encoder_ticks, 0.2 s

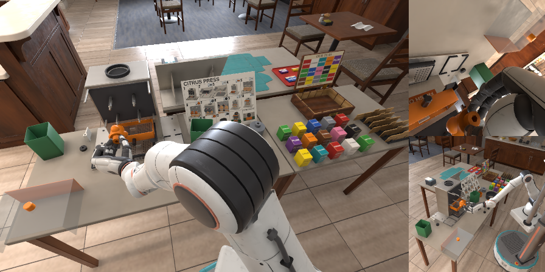R joints -70 31 114 14 -44 -105, 374 690 231, 82 58 0, -50 71 -50, 21, tips 22 44 176, 34 86 178, 9 86 177, -15 61 79, -31 59 72. Torso joints 501. Base. Camera 15 186 827, 63 23 -74, 34 -94 0
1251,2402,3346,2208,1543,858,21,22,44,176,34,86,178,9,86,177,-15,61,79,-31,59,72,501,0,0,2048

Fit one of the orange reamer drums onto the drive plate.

1260,2410,3335,2185,1543,876,6,25,73,166,31,71,173,8,72,172,-15,61,79,-30,59,72,501,0,0,2048
